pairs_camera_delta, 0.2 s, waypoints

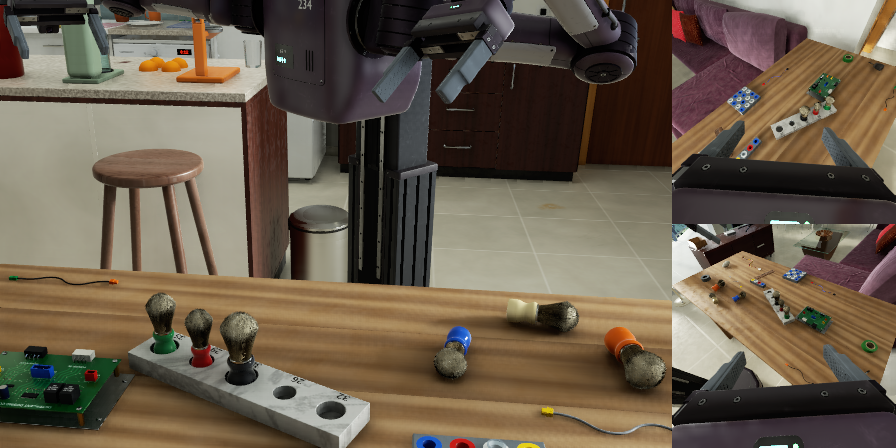R -428 -279 1072, 44 82 -38, -82 19 -55, 110. L 88 -152 767, -60 77 -22, -52 -16 84, 110. Base. Camera 504, 1 -93 -37

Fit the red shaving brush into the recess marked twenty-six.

R: position x=+0 y=+0 z=+0 | L: position x=-20 y=+19 z=-9 rotation rx=+2.6 ry=-1.9 rz=-1.9 | base forward=+0 left=+0 turn_left=+0.0
